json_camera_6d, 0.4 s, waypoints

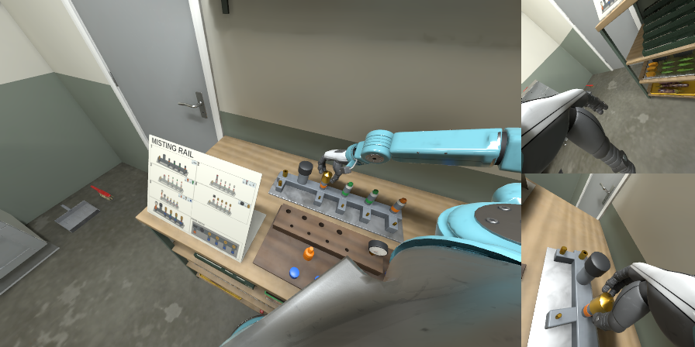R 252 5 653, 1 71 71, -38 -65 66, 39, tips 15 20 124, 24 74 125, 6 73 126. L -399 614 357, 0 70 71, 50 62 -61, 96, tips 15 12 123, 21 -106 124, 4 -106 125. Base. Head -30 46. Camera 1439, 0 -70 -71
{"right": {"position": [0.252, 0.005, 0.653], "rotation": [-0.926, 0.273, -0.261, -0.378, -0.653, 0.657], "gripper": 0.039, "thumb": [0.015, 0.020, 0.124], "index": [0.024, 0.074, 0.125], "middle": [0.006, 0.073, 0.126]}, "left": {"position": [-0.399, 0.614, 0.357], "rotation": [0.868, -0.355, 0.348, 0.497, 0.619, -0.608], "gripper": 0.096, "thumb": [0.015, 0.012, 0.123], "index": [0.021, -0.106, 0.124], "middle": [0.004, -0.106, 0.125]}, "base": [0.000, 0.000, 0.000], "head": [-0.520, 0.794]}

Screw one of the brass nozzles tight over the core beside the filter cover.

{"right": {"position": [0.253, 0.004, 0.654], "rotation": [-0.667, 0.533, -0.520, -0.745, -0.471, 0.473], "gripper": 0.039, "thumb": [0.015, 0.020, 0.124], "index": [0.024, 0.073, 0.125], "middle": [0.006, 0.074, 0.125]}, "left": {"position": [-0.399, 0.614, 0.357], "rotation": [0.868, -0.354, 0.348, 0.497, 0.619, -0.608], "gripper": 0.096, "thumb": [0.015, 0.012, 0.123], "index": [0.021, -0.106, 0.124], "middle": [0.004, -0.106, 0.125]}, "base": [0.000, 0.000, 0.000], "head": [-0.520, 0.794]}
